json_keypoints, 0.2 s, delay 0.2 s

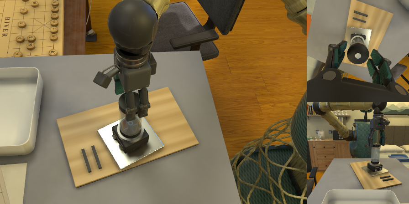R 729 -63 206, 1 -1 -100, 16 -99 1, 68. Camera 808 364 813, -17 -55 -81, -98 21 7
{"arm": {"points": [728.2, -62.2, 325.5, 722.1, -19.3, 205.2, 736.1, -106.4, 205.8]}}

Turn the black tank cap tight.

{"arm": {"points": [728.1, -62.5, 326.2, 724.3, -28.4, 206.0, 733.7, -97.9, 206.4]}}
